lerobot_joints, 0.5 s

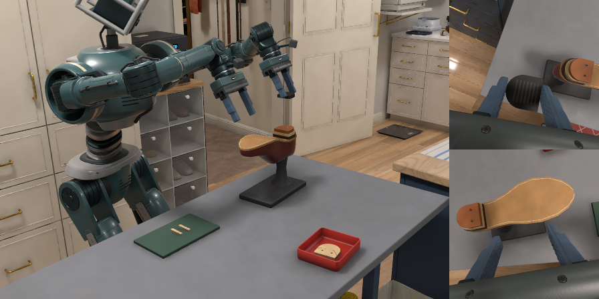R joints 104 11 -87 97 -106 96 94, 487 14 252, 50 -7 -86, -17 -99 -2, 67. L joints 90 54 -67 105 -103 91 39, 529 249 268, 47 -7 -88, -15 -99 -1, 48. Torso joints 413. Base. Camera 1161 -1303 687, -46 82 -34, 88 48 -3
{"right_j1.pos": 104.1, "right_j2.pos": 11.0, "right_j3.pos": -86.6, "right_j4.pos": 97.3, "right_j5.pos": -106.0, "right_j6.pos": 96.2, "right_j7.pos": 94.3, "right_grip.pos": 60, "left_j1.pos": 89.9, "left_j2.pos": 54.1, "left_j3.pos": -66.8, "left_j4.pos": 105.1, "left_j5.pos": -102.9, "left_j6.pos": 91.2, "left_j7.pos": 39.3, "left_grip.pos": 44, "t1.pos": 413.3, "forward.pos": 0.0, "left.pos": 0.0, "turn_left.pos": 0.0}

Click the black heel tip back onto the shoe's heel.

{"right_j1.pos": 106.9, "right_j2.pos": 26.4, "right_j3.pos": -84.6, "right_j4.pos": 121.2, "right_j5.pos": -99.8, "right_j6.pos": 99.9, "right_j7.pos": 102.6, "right_grip.pos": 60, "left_j1.pos": 89.9, "left_j2.pos": 40.0, "left_j3.pos": -72.6, "left_j4.pos": 106.5, "left_j5.pos": -109.0, "left_j6.pos": 91.3, "left_j7.pos": 54.5, "left_grip.pos": 35, "t1.pos": 412.7, "forward.pos": 0.2, "left.pos": -0.1, "turn_left.pos": 0.0}
